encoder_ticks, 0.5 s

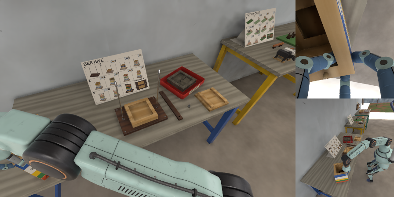R joints -45 59 39 -6 76 -110, 478 486 947, 0 0 -100, -91 40 0, 23, tips 0 -19 146, 16 10 146, -17 10 146. Torso joints 272. Base. Camera 40 167 1521, 57 -37 -74, -54 -84 0
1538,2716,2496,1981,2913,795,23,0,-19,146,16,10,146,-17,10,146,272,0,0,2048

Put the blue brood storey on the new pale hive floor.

1482,2621,2659,1809,2819,918,8,0,2,135,-6,-4,131,7,-5,130,272,0,0,2048
